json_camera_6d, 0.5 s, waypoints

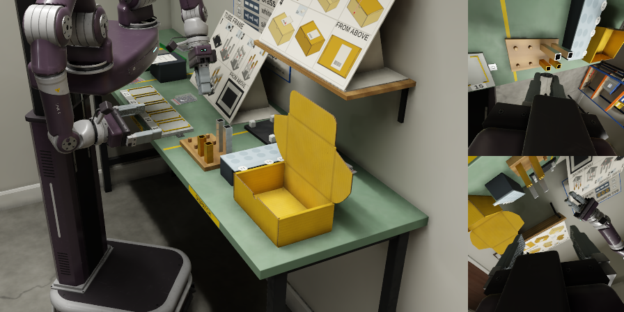R -224 -90 1562, 83 -20 51, -50 -66 56, 94. L -86 -194 1759, 13 99 0, 31 -4 -95, 23. Base. Camera 1658, 0 -88 -48
{"right": {"position": [-0.224, -0.090, 1.562], "rotation": [-0.231, 0.721, 0.653, -0.501, -0.664, 0.555], "gripper": 0.094}, "left": {"position": [-0.086, -0.194, 1.759], "rotation": [0.942, -0.128, 0.309, 0.306, -0.043, -0.951], "gripper": 0.023}, "base": [0.000, 0.000, 0.000]}

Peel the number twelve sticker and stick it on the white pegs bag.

{"right": {"position": [-0.225, -0.091, 1.562], "rotation": [-0.231, 0.721, 0.653, -0.500, -0.664, 0.556], "gripper": 0.094}, "left": {"position": [-0.087, -0.195, 1.759], "rotation": [0.942, -0.129, 0.309, 0.305, -0.046, -0.951], "gripper": 0.021}, "base": [-0.100, 0.079, 0.058]}
